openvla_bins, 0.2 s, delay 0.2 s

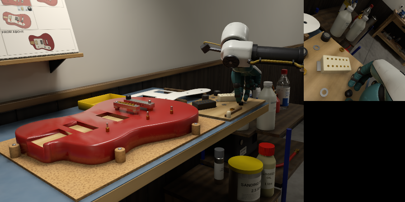R 292 -11 939, 4 97 24, 59 -22 77, 21, tips 15 28 124, 24 65 125, 6 65 125, -10 40 66, -21 39 60. Base. Camera 258, -4 -97 -24

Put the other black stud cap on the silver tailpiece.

128 132 129 128 128 128 57 128 128 128 128 128 128 128 128 128 128 128 128 128 128 128 128 128 128
